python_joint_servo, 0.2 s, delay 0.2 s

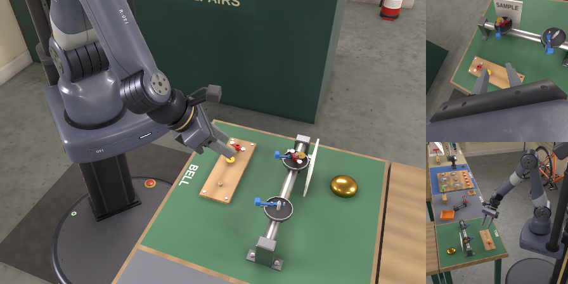R joints -9 24 116 -116 -42 -119, 418 199 962, 14 63 -76, 98 -22 -1, 40. Torso joints 513. Base. Camera 951 -97 1537, -65 33 -68, 47 88 -3
arm.servo_j([-0.166, 0.423, 2.021, -2.025, -0.736, -2.069])
arm.gripper.move(0.040)
torso.move(0.513)
base.move(0.000, 0.000, 0.000)

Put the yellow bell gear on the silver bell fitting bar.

arm.servo_j([-0.235, 0.526, 2.064, -1.951, -0.744, -2.301])
